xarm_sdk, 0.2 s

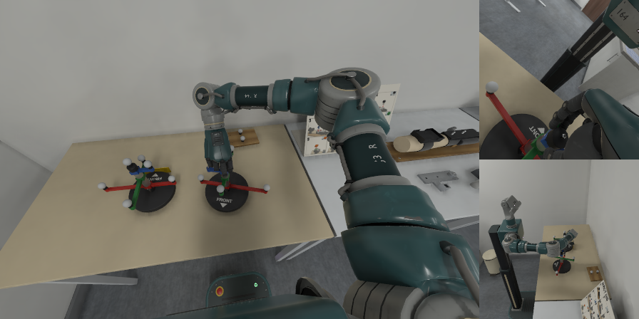R 451 -11 184, 1 -1 -100, -100 -6 -1, 27, tips 15 21 125, 24 61 126, 6 66 126, -10 41 66, -21 39 59. Base. Head -8 52. Camera 128 -12 632, 61 -8 -79, -14 -99 0
arm.set_servo_cartesian([450.7, -10.6, 184.1, -179.5, -0.3, -86.3])
arm.set_gripper_position(237)
arm.move_thumb(14.9, 21.5, 124.5)
arm.move_index(24.3, 60.5, 125.8)
arm.move_middle(6.0, 66.0, 125.9)
arm.move_ring(-9.9, 40.8, 65.6)
arm.move_little(-21.0, 39.1, 59.2)
base.move(0.0, 0.0, 0.0)
head.move(-8.0, 52.0)

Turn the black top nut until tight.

arm.set_servo_cartesian([451.1, -11.7, 183.7, -179.1, -0.4, -91.3])
arm.set_gripper_position(179)
arm.move_thumb(14.9, 26.5, 123.5)
arm.move_index(23.3, 57.5, 124.8)
arm.move_middle(6.0, 62.0, 124.9)
arm.move_ring(-9.9, 40.8, 65.2)
arm.move_little(-20.8, 39.2, 58.7)
base.move(0.0, -0.1, 0.0)
head.move(-7.9, 52.0)
